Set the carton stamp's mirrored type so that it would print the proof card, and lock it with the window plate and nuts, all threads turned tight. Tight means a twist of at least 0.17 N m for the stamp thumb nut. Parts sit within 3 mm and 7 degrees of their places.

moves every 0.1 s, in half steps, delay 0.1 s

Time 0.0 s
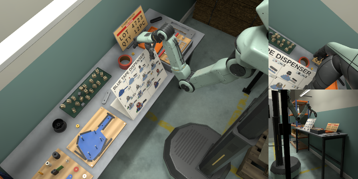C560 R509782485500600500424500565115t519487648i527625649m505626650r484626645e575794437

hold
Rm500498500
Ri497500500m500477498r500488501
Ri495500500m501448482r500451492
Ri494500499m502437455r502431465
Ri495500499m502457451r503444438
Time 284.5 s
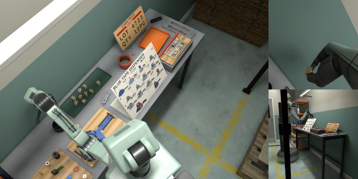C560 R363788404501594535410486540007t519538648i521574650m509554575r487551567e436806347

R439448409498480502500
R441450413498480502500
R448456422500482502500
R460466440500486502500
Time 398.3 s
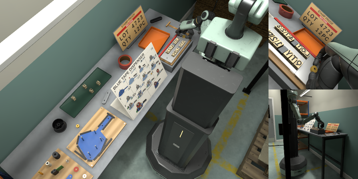C560 R586837561501600500406500535011t522534628i524576630m508552586r487549576e605807472

Rt500501500i499499500m500501503r500500503
R502498500498520500500t500501500i500499500m500501501r500500501
R502498500498562500500t500505498i501496498m500500498r500500498
R502500498500580500500t501510496i502491496m500500496r500500496
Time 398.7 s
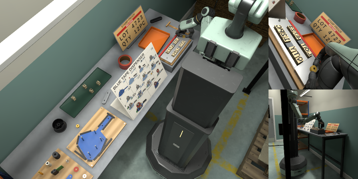C560 R586837562500600500403500525009t522536629i524575630m508553589r487548579e606804479

R502500496500586500500
R502500496500584500500m500500496r500500497
R500500498502580498500t501505498i501495498m500500498
R500500498502570498500t500501499i500499499m500500501r500500501
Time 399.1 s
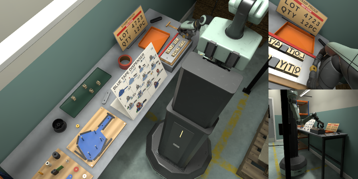C560 R586837561500600499437500577006t522538628i525573629m508553584r487549575e603811464

R498500498500556500500t500499500i500501500
R498500498500532500500m500500502
Rt501499500i500501500
Rt501498500i500501500
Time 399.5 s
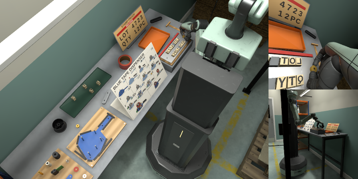C560 R586837561499600500466500594007t522537628i525574630m508553586r487549576e600814456

Ri499502500
R500500500500494498500t500499500i500501500
R500500502500472500500i500502500m500500501r500500501
R500500502500450500500i500502500m500500502r500500502
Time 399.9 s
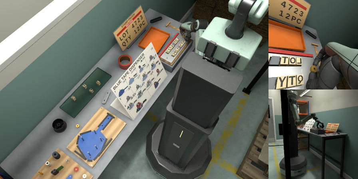C560 R586837561500600500462500592010t522535628i524576630m508552586r487549576e600814456

R500500502500436500500i499502501m500500503r500500503
R498500502500426500500
R498498502500420500500t500499501
R498498502498416500500r500500501
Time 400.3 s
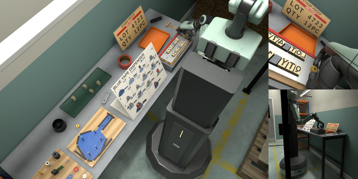C560 R586837561501600500426500567011t522535628i524578630m508552589r487548579e603811464

R498500502498418502500i500496500
R500498502498426502500t500503499i500497499r500500499
R500498500498466500500t501510496i502492496m500500497r500500497
R500498500498524500500t500503500i500499500m500500501r500500501
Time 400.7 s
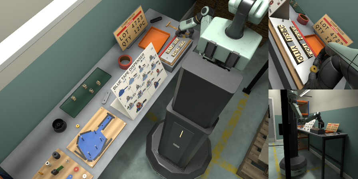C560 R585837562500600500400500510009t522535628i524575630m508552589r487549579e606803480

R502500498500564500500t500503499i500497500m499500500r499500500
R502498496500582500500t501508497i501493498m500500497r500501497
R502500496500588500500t502510495i502490495r500500496
R502500498502586500500t502507497i502492496m500500496r500500497
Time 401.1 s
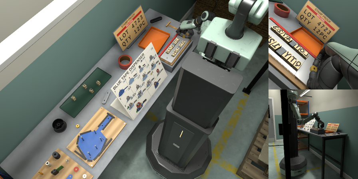C560 R586837561500600499416501555006t522538628i524573630m508552586r486549577e605808471

R500500498502580500500t501505498i501494498m500500499
R500500498500570500500t500501500i500499500m500500501r500500501
R500498498500546498500t499500500i499501500m500500502r500500502
R498500500502500498500t500499500m500500502
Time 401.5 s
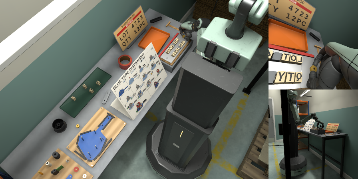C560 R586837561499600499458500591006t522538628i524573630m508552585r486549576e601813458

R498500502502458500500t500499500i500501500
R500500502500436500500t500498500i500501500
R500500502500426500500t500498500i500502500
R498500502500418500500t500498500i500502500
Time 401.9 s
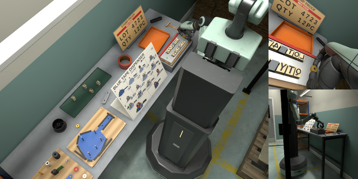C560 R586837561500600500436500577009t522536628i524575630m508552586r486549577e602812461

R498500502498414500500t501500500i500500501m500500503r500500503
R498498502498418500500t501502500i499500500
R498498500498428502500t501506498i501494498m500500501r500500501
R500498500498472502500t500501500i500498500m500500501r500500501
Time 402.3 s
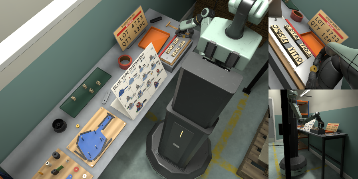C560 R585837561500600501402500518009t522536628i523576630m508552589r486549579e606805477

R502498500500530500500t500502499i500498499m499500500r500499500
R502498498500568500500t500507497i501494497m500500497r500500497
R502500498500582500500t501511496i502490495
R502500498500584500500t501508497i501492497m500500496r500500496
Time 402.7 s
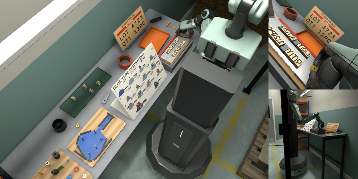C560 R586837561500600500406500535006t522538628i524573630m508552588r486548579e606806474

R502500498500584500500m500500496r500500497
R500500498500580498500t501504498i501496498m500500498r500500499
R500500498500568498500t500501500i500499500m500500502r500500502
R500500498502542500500t500499500i500501500
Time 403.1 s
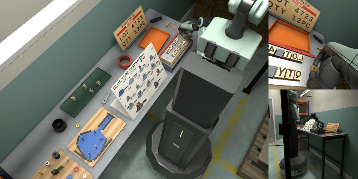C560 R586837561500600499451501587006t522538628i524573630m508552584r486549575e602813460

R500500500502494500500
R500500502500454498500t500499500i500501499
R498500502500432498500t500499500i500501499
R498500502500424500500t500498500i500502499
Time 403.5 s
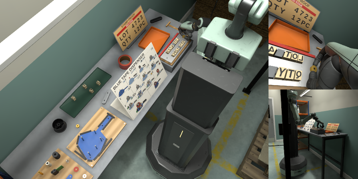C560 R586837561500600500440500580008t522536628i524575630m508552586r486549577e602813459

R498500502498418502500
R498500502498416500500i500501501m500500504r500500503
R498498502500420500500t500501500
R498498500498430502500t501507498i501495499m500500501r501500500
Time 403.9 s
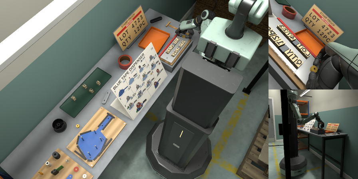C560 R586837561501600500407500538011t522535628i524577629m508552587r486548578e605807473

R500498498498478502500t500502501i500499501m500500501r500500501
R502498500498534500500t500502500i500498500m500501500r500500501
R502500498500568500500t500507497i500494497m500500497r500500498
R502500498500584500500t501510495i501491495r500500496
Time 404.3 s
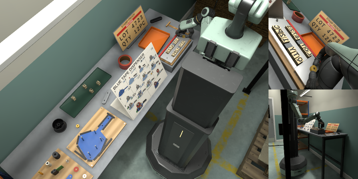C560 R586837562500600500404500529007t522537628i524574630m508553589r487548580e606804478

R502500498500586500500t501508496i501493496m500500496
R500500498500582500500t501508497i501492497m500500496r500500497
R500498498502576498500t501504499i501496499m500500499r500500499
R500498498502568498500t500501500i500499500m500500502r500500501
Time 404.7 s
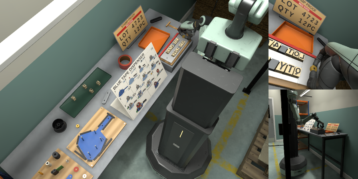C560 R586837561500600499440500580005t522539628i524574630m508553584r487549575e603812463

R498500498500538500500t500499500i500501500r500500502
R498500500500490500500
R500500502500452498500t501499500i500501499
R500500502500432498500t500499499i500501499
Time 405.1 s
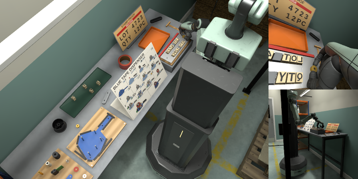C560 R586837561500600500450500587007t522537628i524575630m508553586r487548577e601813457

R498500502500424500500t500499499
R498500502500418502500t500499500i500501500
R498500502500414502500t500499501i499501501m500500504r500500503
R498500502498420500500t500501501i500500501m500500503
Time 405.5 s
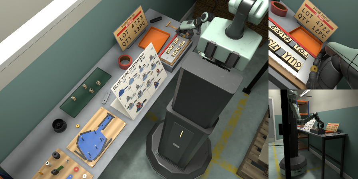C560 R586837561500600501414500551009t522536627i524576629m508553586r487549577e605809469

R498498500498430500500t501508498i501493498m500500499r500501500
R498498500498456502500t502515494i503487494m500500496r500500496
Rt501515494i502487494m500500496
R500498500500498500500t501513494i501490495m500500496r500500497
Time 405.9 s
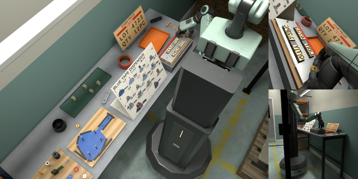C560 R585837561499600500400499503005t523539628i525573629m508552586r487549576e606801483

Rt501511495i501491496m500500496r500500497
R498498500500504498500t501508496i501493497m500500496r500500497
R500498500498526498500t501506497i501494498m500500496r500501497
R500498500500554500500t501505498i501496499m500500496r500501497
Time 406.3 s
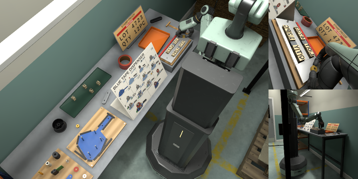C560 R585837561500600500400500507005t522539628i524573629m508553581r487549572e606801482

R502498500500574500500t501504498i501497499m500500497r500501497
R502498498500584500500t500503499i500499500m500501497r500501497
R500500498500584500500t500502499i499500499m500501499
R500500498502580500500t500501500i499500500m500501501r500501500
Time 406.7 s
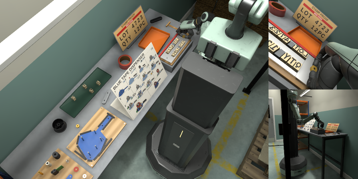C560 R586837561500600499420500560006t522538628i524574630m508553576r486550568e605809470

R500500498502574498500m500500501r500500501
R500498498500564498500t500501500i500499500
R500500498500536498500t501500500i501500500m500499499
R498502500500488498500t501499500
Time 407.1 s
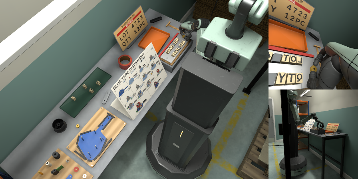C560 R586837561499600500457500590008t521537629i524575630m508554577r487551569e601814457

R500502502500450500500i500501500
R500500502500432500500t500499500i499502500
R498500502500424500500t500497500i500503500
R498500502500418500500i500502500
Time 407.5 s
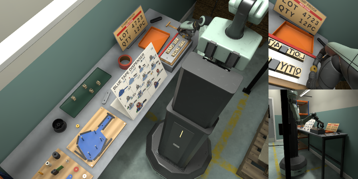C560 R586837561500600500428500570009t522536629i524576630m508553576r487551569e603812462

R498500500500414500500t500502500i500499500m500500513r500498511
R498498500498418502500t500503499
R500498500498432502500t501508497i501493497m500500507r500499505
R500498500498484500500t501513494i502489494m500500497r500500497
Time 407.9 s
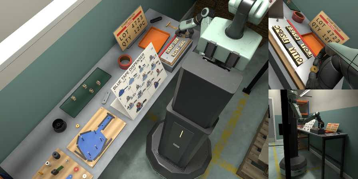C560 R585837561500600500401500516009t522536629i524576630m508552588r487548579e606804478

R500500500498540500500t501514494i502488494
R500498498500570500500t501509496i501493497m500500496r500500497
R500500498500584500500t501509496i501492497m500500496r500500497
R500500498500586500500t501508496i501493497m500500496r500500497
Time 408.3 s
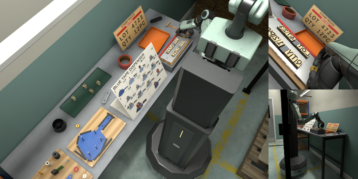C560 R586837561500600500411500545005t522539628i524574629m508552583r487548574e605806474

R500500498500582500500t501507497i501494497m500500496r500501497
R500500498502576500500t500503499i500497499m500500499r500500499
R500500498502566498500t500501500i500499500m500500503r500500502
Rt500499500i500501500m500500503
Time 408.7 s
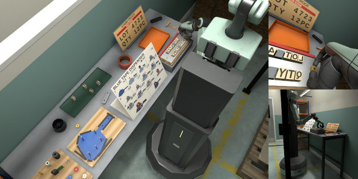C560 R586837561499600500452500588005t522539628i524574630m508552579r487549572e602813459

R500500500500486500500
R500500502500448500500t500499500i500501500
R500500504500430500500t500498500i500501500
R500500502500424500500t500498500i500502499
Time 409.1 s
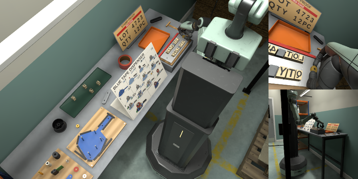C560 R586837561500600500438500578008t522537628i524576630m508552582r487549574e602813460

R498500502500418500500
R498500502498414500500i500499501m500500508r500500506
R498500500498420500500t500502500i500499501
R498498500498438502500t501508497i501494498m500500503r500500502
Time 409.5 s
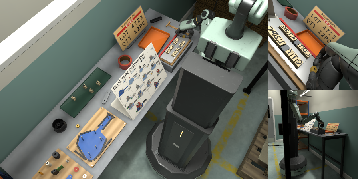C560 R585837561501600501406500534010t522535628i524577629m508552584r487549575e605806474

R500498500498490502500t501515494i502488494m500500496r500500496
R500498500500544500500t501516493i502487494r500500496
R500498498500572500500t501511496i501492497m500500496r500500497
R500498498500584500500t502510496i501493497m500500496r500500497
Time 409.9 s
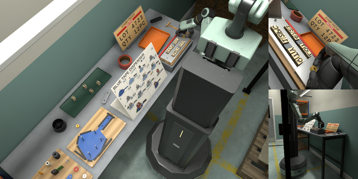C560 R586837561500600500403500525005t522539628i524573629m508552585r487549575e606805477

R500500498500586500500t502509496i501493497m500500496r500500497
R500500498500584500500t502507497i501495498m500500497r500501497
R500500498500576500500t501503499i501497499m500500499r500500499
R500500498500564500500t499500500i500499500m500500502r500500502
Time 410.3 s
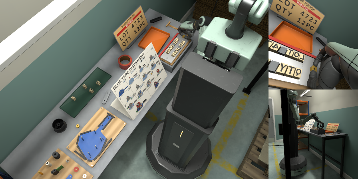C560 R586837561500600499443500582005t522539628i524574629m508552580r487549571e602812462

R500500500502528498500t500499500i500501500
R500500500502480498500m500500502
R500500502500446500500t501499500i500501500
R500500504500430500500t500498500i499501499
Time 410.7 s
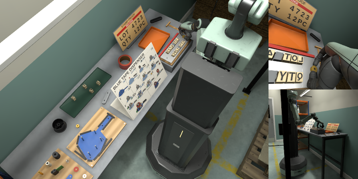C560 R586837561500600500448500585007t522537628i524576630m508552582r487549574e601813457

R500500502500424500500t500498500i500502499
R498500502498418500500i500501500
R496500502498414500500i500499501m500500507r500499506
R498500500498420502500t501502500i500500501
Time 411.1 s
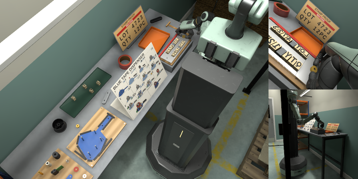C560 R585837561501600500409501541010t522535628i524577629m508552583r487549574e605808470

R500498500498442502500t501508497i501494498m500501502r500500502
R500498500500496500500t502514495i502489495m500500496r500500497
R500498500500548500500t501515493i502488494
R500498498500574500500t500512495i501492496m500500496r500500496
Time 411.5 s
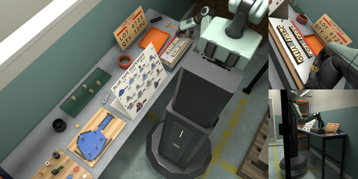C560 R585837561500600500401500514006t523538628i524574629m508552586r487548577e606803480

R500498498500584500500t502511496i501493497m500500496r500500497
R500498498500586500500t502510496m500500496r500500497
R500500498500584500500t502507497i501495498m500500497r500501497
R500500498500574500500t501503499i501497499m500501500r500500499
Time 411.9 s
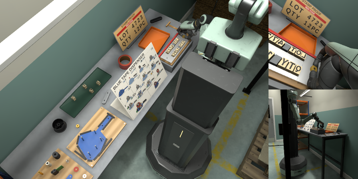C560 R586837561500600499432501573005t522539628i524574629m508552580r487548572e603811465

R500500498502564500500t499500500i500500499m500500502r500500502
R500500500502542500500t500499500i500500499
R500498500500516498500t500499500i499501500
R500500500500504498500t501499500i500501500m500500501
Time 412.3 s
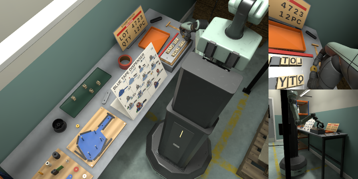C560 R586837561499600500465500594007t521538629i524575629m508552582r487549574e600814456

Rt501498500i500502500
Rt500498500
R500500500500482500500
R500500502500458500500t500499500m500500503r500500502
